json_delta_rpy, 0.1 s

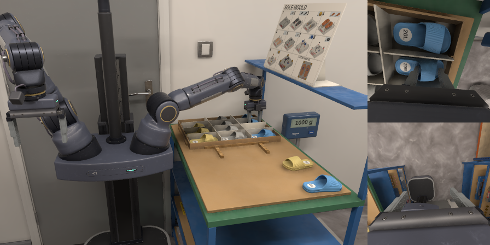R 411 -169 307, 0 0 -100, 0 -100 0, 110. L -237 742 48, 0 4 -100, -5 100 4, 48. Base. Camera 1205 80 642, -92 17 -36, 18 98 0

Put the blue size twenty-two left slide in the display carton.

{"left": {"position": {"x": -0.2, "y": -1.0, "z": 6.5}, "rotation": {"roll": 2.6, "pitch": 0.1, "yaw": 0.0}}}
